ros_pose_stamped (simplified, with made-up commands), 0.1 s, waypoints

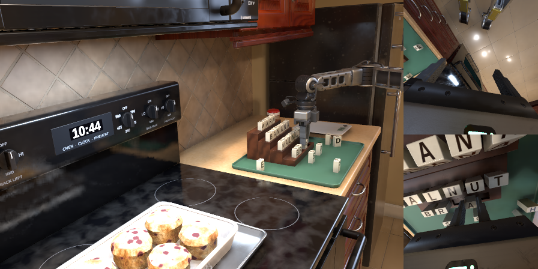R 358 -474 54, 0 0 -100, -75 -66 0, 25. L 280 -11 276, 0 0 -100, 0 100 0, 110. Camera 1006 612 470, -22 -93 -29, -97 25 -6
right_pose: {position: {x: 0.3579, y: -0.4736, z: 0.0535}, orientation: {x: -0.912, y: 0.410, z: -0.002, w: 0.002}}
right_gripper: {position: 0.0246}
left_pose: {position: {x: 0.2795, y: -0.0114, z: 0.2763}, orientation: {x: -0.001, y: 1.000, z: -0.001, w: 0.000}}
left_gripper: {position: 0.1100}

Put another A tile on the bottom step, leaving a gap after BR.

right_pose: {position: {x: 0.3578, y: -0.4738, z: 0.0526}, orientation: {x: -0.913, y: 0.408, z: 0.000, w: -0.002}}
right_gripper: {position: 0.0386}
left_pose: {position: {x: 0.2797, y: -0.0118, z: 0.2762}, orientation: {x: -0.003, y: 1.000, z: -0.001, w: 0.000}}
